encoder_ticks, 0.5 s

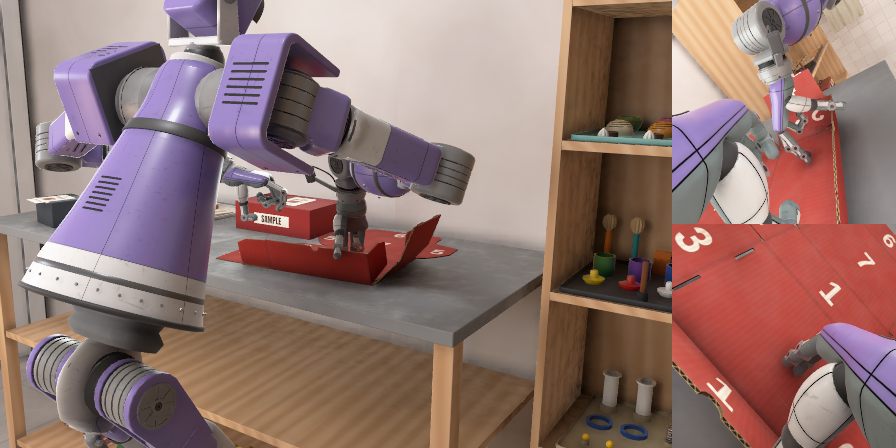R joints 90 30 -82 104 58 -83 52, 440 -36 41, -38 -15 -91, 85 34 -41, 96, tips 14 -20 120, 24 106 124, 6 104 126, -10 40 66. L joints 43 71 -33 124 101 -36 -41, 406 145 118, 16 -35 -92, -39 84 -38, 29, tips 16 -17 107, 16 -78 107, 6 -44 75, -10 -40 66. Torso joints 439. Base. Camera -741 -844 433, 80 56 -21, 58 -82 1
3076,2388,1115,3235,2709,1107,2634,96,14,-20,120,24,106,124,6,104,126,-10,40,66,2533,2852,1667,3457,3194,1639,1583,29,16,-17,107,16,-78,107,6,-44,75,-10,-40,66,439,0,0,2048

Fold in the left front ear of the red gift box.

3062,2385,1106,3215,2698,1124,2628,95,16,18,128,23,106,124,6,114,124,-10,41,66,2292,2944,1817,3447,3603,1741,1163,29,17,-17,106,16,-77,107,6,-44,75,-10,-40,66,438,0,0,2048
